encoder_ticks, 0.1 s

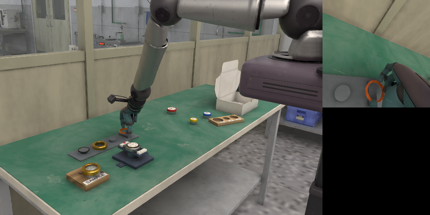R joints -20 88 -27 69 21 -3 34, 680 0 827, 2 5 -100, 87 -48 0, 26, tips 16 18 107, 17 75 108, 6 44 69, -10 40 61, -21 39 55. Torso joints 898. Base. Camera -116 792 1303, 58 -75 -31, -78 -62 4
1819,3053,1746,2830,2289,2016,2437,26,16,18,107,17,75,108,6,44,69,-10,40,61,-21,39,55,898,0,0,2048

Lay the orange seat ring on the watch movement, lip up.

1829,2962,1805,2941,2226,1957,2391,11,16,23,106,17,70,107,6,44,66,-10,41,59,-21,40,53,898,0,0,2048
